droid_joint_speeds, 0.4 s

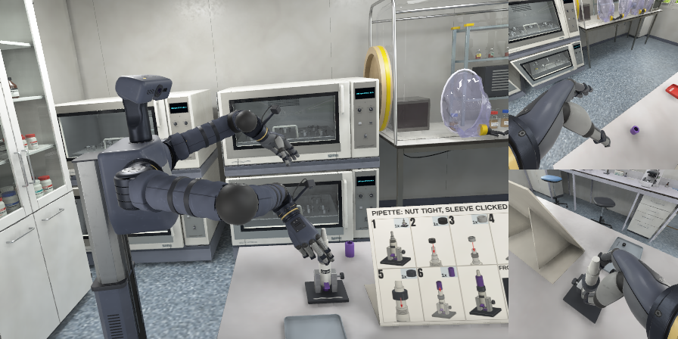R joints 91 41 -106 111 -133 100 -14, 568 -245 1030, 47 6 -88, 10 -99 -1, 48, tips 15 15 124, 24 78 125, 6 78 125, -10 40 66, -22 39 58. L joints 105 23 -84 111 61 -115 153, 544 71 1244, 49 -22 -84, -42 -91 0, 96, tips 15 12 123, 21 -106 124, 4 -106 125, -13 -107 122, -28 -104 102. Torso joints 780. Base. Camera 326 -1211 1554, 6 97 -25, 99 -9 -8

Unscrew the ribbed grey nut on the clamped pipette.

[0.31, -0.83, -0.52, -1.24, 1.57, 0.26, 1.33, 0.50, 0.000, 0.000, 0.000, 0.000, 0.000, 0.000, 0.000, 0.000, 0.000, 0.000, 0.000, 0.000, 0.002, 0.000, 0.003, 0.01, 0.00, -0.01, 0.00, 0.00, 0.01, 0.01, 0.00, 0.000, 0.000, 0.000, 0.000, 0.000, 0.000, 0.000, 0.000, 0.000, 0.000, 0.000, 0.000, 0.000, 0.000, 0.000, 0.002, 0.000, 0.000, 0.000]
